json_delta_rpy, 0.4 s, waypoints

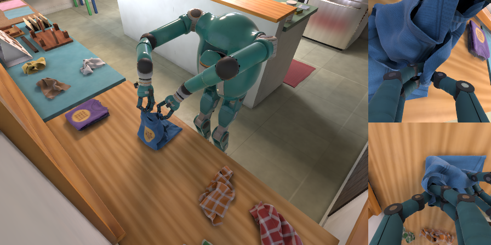R 588 -41 967, 26 15 -95, -96 -7 -27, 0, tips 0 -5 142, 12 8 145, -12 7 144. L 504 -48 866, 62 -36 -69, 6 -87 50, 0, tips 0 2 140, 12 -9 145, -12 -6 144. Base. Camera 1003 665 1761, -47 -48 -74, -71 70 0

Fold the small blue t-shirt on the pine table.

{"right": {"position": {"x": 0.0, "y": 0.1, "z": 0.1}, "thumb": {"thumb_x": 0.0, "thumb_y": 20.7, "thumb_z": -12.9}, "index": {"index_x": 0.0, "index_y": -17.5, "index_z": -8.3}, "middle": {"middle_x": 0.0, "middle_y": -18.1, "middle_z": -9.1}}, "left": {"position": {"x": -10.4, "y": 1.2, "z": -1.0}, "rotation": {"roll": 0.0, "pitch": 1.0, "yaw": -0.5}, "thumb": {"thumb_x": 0.0, "thumb_y": -16.7, "thumb_z": -10.2}, "index": {"index_x": 0.0, "index_y": 19.2, "index_z": -9.2}, "middle": {"middle_x": 0.0, "middle_y": 16.0, "middle_z": -8.9}}, "base": {"forward": 0.2, "left": 0.0, "turn_left": 0.0}}
